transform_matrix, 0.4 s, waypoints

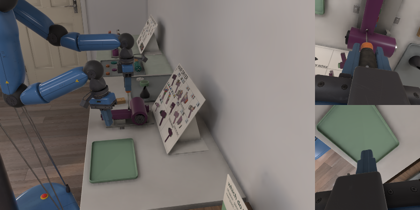R 341 -391 186, 14 -11 -98, 58 -80 17, 0. L 539 -177 205, -1 0 -100, 36 93 0, 30. Base. Camera -22 -1294 802, 48 73 -49, 84 -55 1
right matrix: 0.802 0.580 0.141 0.341 0.595 -0.797 -0.106 -0.391 0.051 0.169 -0.984 0.186; gripper: 0.000
left matrix: -0.935 0.356 -0.011 0.539 0.356 0.935 0.000 -0.177 0.010 -0.004 -1.000 0.205; gripper: 0.030
base: 0.000 0.000 0.000

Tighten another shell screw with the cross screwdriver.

right matrix: 0.802 0.580 0.140 0.341 0.595 -0.797 -0.105 -0.391 0.051 0.168 -0.984 0.186
left matrix: -0.951 0.310 -0.014 0.539 0.310 0.951 0.003 -0.176 0.014 -0.001 -1.000 0.207; gripper: 0.000
